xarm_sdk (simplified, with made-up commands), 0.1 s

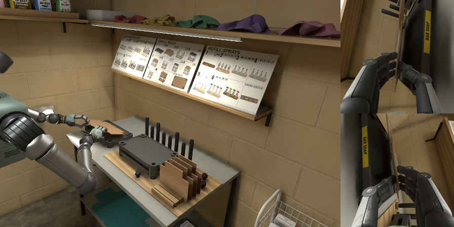R 650 66 893, 86 48 -16, 23 -9 97, 0, tips 0 -9 144, 23 7 146, 0 7 146, -23 7 146. L 674 285 885, 75 -65 -15, -22 -3 -97, 0, tips 0 9 144, 23 -8 146, 0 -7 146, -23 -7 146. Base. Camera -231 -1133 1619, 75 54 -37, 60 -80 6
right.set_servo_cartesian([649.5, 66.1, 893.5, 99.3, -10.5, 117.2])
right.set_gripper_position(0)
right.move_thumb(0.0, -9.4, 144.3)
right.move_index(23.0, 6.8, 145.7)
right.move_middle(0.0, 6.8, 145.7)
right.move_ring(-23.0, 6.7, 145.7)
left.set_servo_cartesian([674.4, 285.1, 885.1, -99.0, -9.6, -129.4])
left.set_gripper_position(0)
left.move_thumb(0.0, 8.5, 144.1)
left.move_index(23.0, -7.6, 146.4)
left.move_middle(0.0, -7.3, 146.4)
left.move_ring(-23.0, -7.1, 146.3)
base.move(0.0, 0.0, 0.0)

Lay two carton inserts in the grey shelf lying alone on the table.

right.set_servo_cartesian([643.7, 70.2, 878.9, 103.5, -9.2, 117.0])
right.move_thumb(0.0, 3.3, 138.4)
right.move_index(23.0, 0.0, 142.6)
right.move_middle(0.0, -0.4, 142.5)
right.move_ring(-23.0, 0.3, 142.8)
left.set_servo_cartesian([669.1, 285.7, 872.2, -103.0, -8.1, -129.8])
left.move_thumb(0.0, -1.9, 139.7)
left.move_index(23.0, 2.2, 141.6)
left.move_middle(0.0, 2.3, 141.7)
left.move_ring(-23.0, 2.0, 142.0)
base.move(0.1, -0.1, 0.0)
